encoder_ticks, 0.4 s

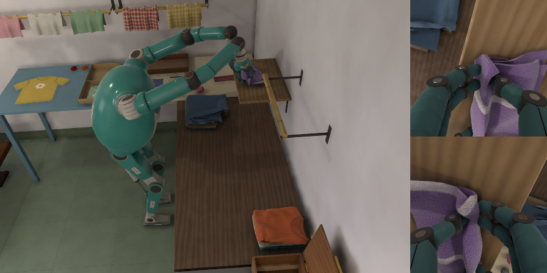R joints 122 24 -63 32 84 -99 -161, 651 -40 1144, 21 4 -98, -94 -26 -22, 8, tips 0 -19 145, 12 6 146, -12 5 145. L joints 123 36 -73 51 -87 100 57, 625 87 1145, 19 4 -98, 95 25 20, 5, tips 0 19 146, 12 -4 147, -12 -4 146. Torso joints 451. Base. Camera 376 -1605 2170, 2 74 -67, 100 -6 -5
3440,2323,1334,2415,3003,920,222,8,0,-19,145,12,6,146,-12,5,145,3443,2457,1223,2628,1054,3191,2692,5,0,19,146,12,-4,147,-12,-4,146,451,0,0,2048

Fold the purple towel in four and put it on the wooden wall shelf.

3436,2340,1339,2451,3001,924,240,0,0,-3,138,12,-7,141,-12,-5,141,3449,2462,1221,2640,1048,3190,2699,0,0,-1,137,12,11,139,-12,10,140,450,0,0,2048
